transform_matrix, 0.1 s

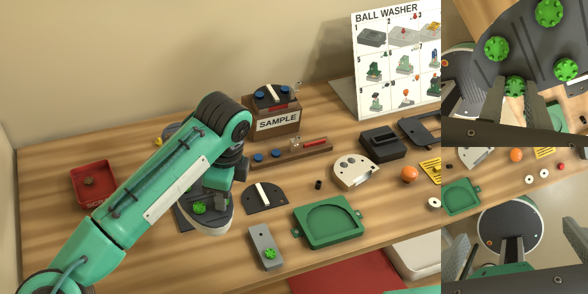R 486 -122 395, 0 0 -100, 0 -100 0, 110. L 414 353 210, 0 0 -100, 93 -37 0, 23. Base. Camera -136 428 934, 68 -9 -72, -13 -99 0
right matrix: 1.000 0.000 -0.002 0.486 0.000 -1.000 -0.001 -0.122 -0.002 0.001 -1.000 0.395; gripper: 0.110
left matrix: 0.370 0.929 -0.001 0.414 0.929 -0.370 -0.002 0.353 -0.003 0.000 -1.000 0.210; gripper: 0.023
base: 0.000 0.000 0.000

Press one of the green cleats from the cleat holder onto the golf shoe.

right matrix: 1.000 0.000 -0.001 0.486 0.000 -1.000 0.000 -0.121 -0.001 0.000 -1.000 0.395
left matrix: 0.757 0.653 -0.003 0.414 0.653 -0.757 -0.003 0.355 -0.004 0.000 -1.000 0.209; gripper: 0.000
